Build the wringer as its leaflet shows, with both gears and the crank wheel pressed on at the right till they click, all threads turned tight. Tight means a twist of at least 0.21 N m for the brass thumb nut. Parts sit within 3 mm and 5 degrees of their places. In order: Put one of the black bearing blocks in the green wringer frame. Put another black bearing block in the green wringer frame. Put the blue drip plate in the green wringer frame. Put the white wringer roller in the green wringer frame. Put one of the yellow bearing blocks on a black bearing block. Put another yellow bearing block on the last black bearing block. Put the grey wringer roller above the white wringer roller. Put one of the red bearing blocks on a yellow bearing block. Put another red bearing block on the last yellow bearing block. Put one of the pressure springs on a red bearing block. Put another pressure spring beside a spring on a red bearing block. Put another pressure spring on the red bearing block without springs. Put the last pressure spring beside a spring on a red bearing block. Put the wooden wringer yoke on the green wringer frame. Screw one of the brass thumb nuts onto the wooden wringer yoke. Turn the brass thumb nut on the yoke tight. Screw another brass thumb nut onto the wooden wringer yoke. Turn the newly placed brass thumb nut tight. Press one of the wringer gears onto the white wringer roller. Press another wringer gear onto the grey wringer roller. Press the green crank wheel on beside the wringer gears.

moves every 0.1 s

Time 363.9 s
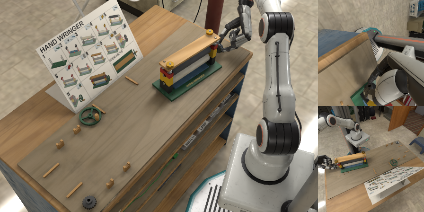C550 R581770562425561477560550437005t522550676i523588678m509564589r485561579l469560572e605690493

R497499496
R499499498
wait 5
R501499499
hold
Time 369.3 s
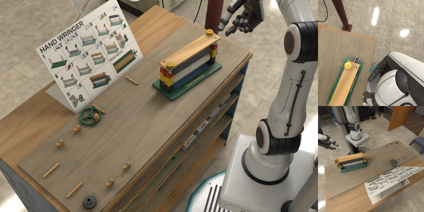C550 R574722531439573469565569532017t522540677i523594678m508562605r486558594l469555585e603651430

R473504464503484509500
R473507466503485509500
R471510467503484508500m499500500
R470512467504484508500
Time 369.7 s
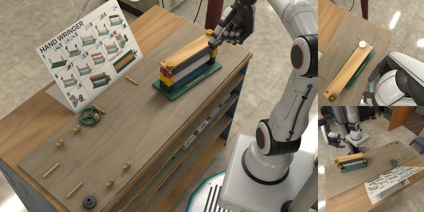C550 R562724515439567458546574550017t522539677i523594678m508562605r486558594l469555585e604650418

R469512468504485509500
R469512468503485509500
R469512468503485509500m499500500
R469512468504485509500
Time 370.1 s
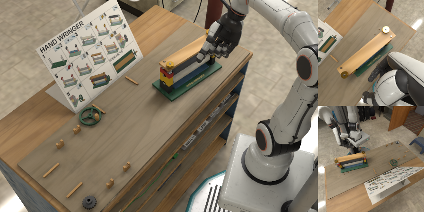C550 R547730498443561445519575564017t522539677i523594678m507562605r486558594l469555585e606651410

R469512467504485509500i501500500m499500500
R469512468504485509500m499500500
R468512468504485509500
R469511468504486509500m499500500
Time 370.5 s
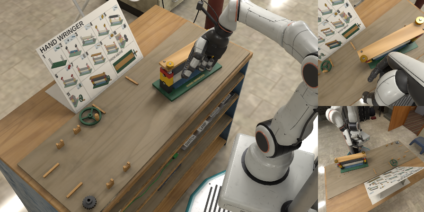C550 R533736483450558436493571570017t522539677i525593678m506562605r486558594l469555585e609651407

R469511468504486509500m499500500
R469511468503485509500
R468512468503485509500i501500500m498500500
R467512468504485510500
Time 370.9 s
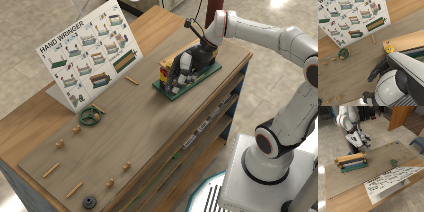C550 R519741469459556428467564569017t522539677i525593678m505562605r486558594l469555585e610651408

R467511467504486510500
R469512467503486509500m499500500
R468512467503486509500i500501500m499500500
R468512468504486510500m498500500
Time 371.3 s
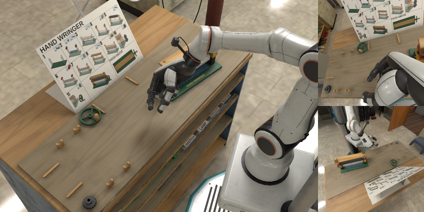C550 R507746456469556423446556563017t522539677i526593678m504562605r486558594l469555585e608651414

R468511467504485510500i501501500
R468511467503486509500m498500500
R467512467503486509500m498500500
R468511467504486510500i500501500
